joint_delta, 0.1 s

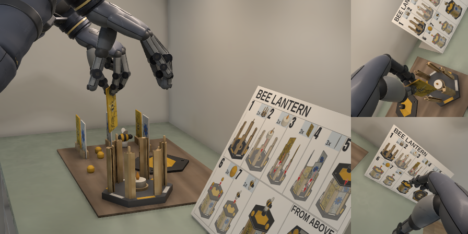R joints 77 52 -42 106 -117 101 -141, 554 -280 314, 0 0 -100, 100 0 0, 96, tips 15 -12 123, 21 106 124, 4 106 125, -13 107 122, -28 104 102. L joints 87 27 -72 103 58 -84 45, 569 31 250, 10 8 -99, -90 43 -5, 0, tips 15 -41 124, 24 -53 126, 6 -55 125, -10 -42 56, -22 -42 51. Torso joints 634. Camera 386 -1223 470, 25 94 -22, 97 -26 -1

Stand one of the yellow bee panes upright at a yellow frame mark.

R499501500500500499500500 L489499494503491508500500t501488496i498507497m500505498r500500500l501501501
